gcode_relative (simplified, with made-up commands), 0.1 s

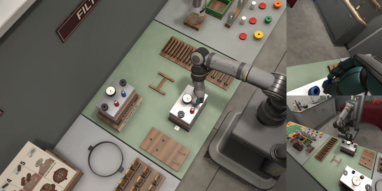R 375 183 970, 0 0 -100, -51 86 0, 11, tips 12 30 106, 19 54 106, 3 52 106. Base. Camera 220 682 2215, 28 -28 -92, -83 -56 -8

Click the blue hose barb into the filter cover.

G91 G1 X0.2 Y-0.8 Z-1.1 A0.0 B0.0 C0.0 S0.0
